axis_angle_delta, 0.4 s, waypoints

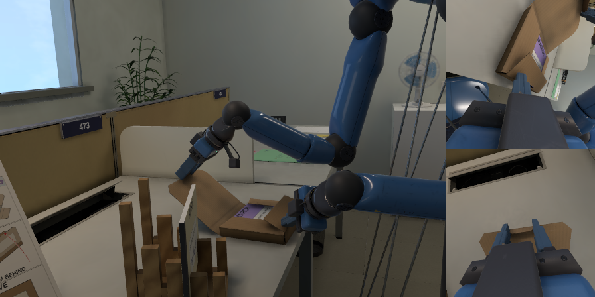R 601 -208 881, 63 -31 -72, -44 -90 0, 48. L 359 6 797, 33 -76 -56, -7 -62 79, 0. Base. Camera 563 949 1176, -6 -98 -20, -100 7 -4

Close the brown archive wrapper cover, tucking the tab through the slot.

right position: 1.2 -0.5 -1.6; rotation: 0.40 0.91 -0.09 5.1; gripper: 6.2
left position: -0.1 0.1 -0.4; rotation: 0.60 0.79 -0.10 0.5
base: 0.0 0.0 0.0
